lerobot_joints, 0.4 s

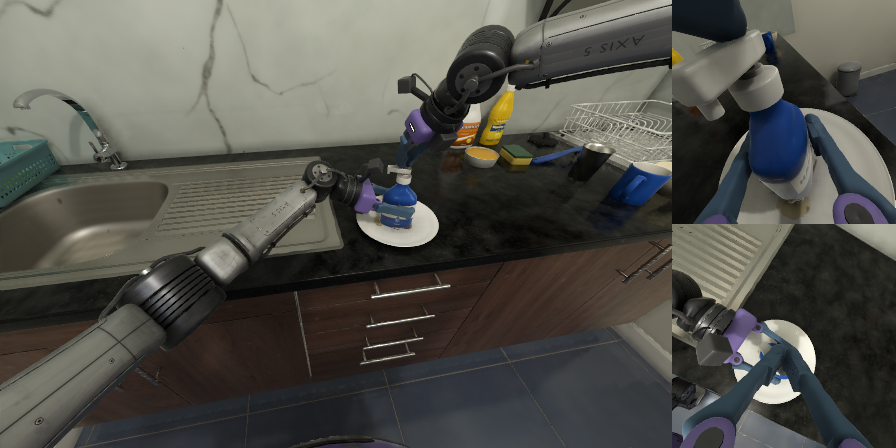R joints -38 141 40 106 -76 46 40, 564 -233 173, 51 12 -85, 24 -97 0, 0. L joints 63 -13 -53 43 -79 55 -66, 558 -246 62, -6 -94 -34, -100 7 0, 50. Torso joints 155. Camera 120 -13 404, 75 -13 -65, -17 -99 0
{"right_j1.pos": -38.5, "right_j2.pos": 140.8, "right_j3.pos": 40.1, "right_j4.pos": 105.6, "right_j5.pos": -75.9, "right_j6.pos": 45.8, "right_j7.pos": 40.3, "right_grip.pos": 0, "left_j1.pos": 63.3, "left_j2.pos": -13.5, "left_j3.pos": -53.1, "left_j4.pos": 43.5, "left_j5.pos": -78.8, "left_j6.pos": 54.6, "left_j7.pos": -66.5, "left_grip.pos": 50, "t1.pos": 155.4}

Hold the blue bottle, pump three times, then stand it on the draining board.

{"right_j1.pos": -40.5, "right_j2.pos": 138.4, "right_j3.pos": 46.8, "right_j4.pos": 103.6, "right_j5.pos": -75.1, "right_j6.pos": 53.1, "right_j7.pos": 38.2, "right_grip.pos": 0, "left_j1.pos": 63.2, "left_j2.pos": -13.2, "left_j3.pos": -53.3, "left_j4.pos": 44.4, "left_j5.pos": -78.9, "left_j6.pos": 54.5, "left_j7.pos": -65.9, "left_grip.pos": 39, "t1.pos": 155.2}
